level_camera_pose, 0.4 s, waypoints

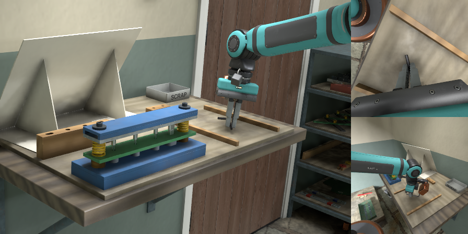R 191 458 1477, -10 99 -11, -100 -10 0, 6. Base. Camera 493, 2 29 96, 100 -7 0
R548614619490599489400490500006 B500500500

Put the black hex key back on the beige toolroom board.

R547617619491599488400491500000
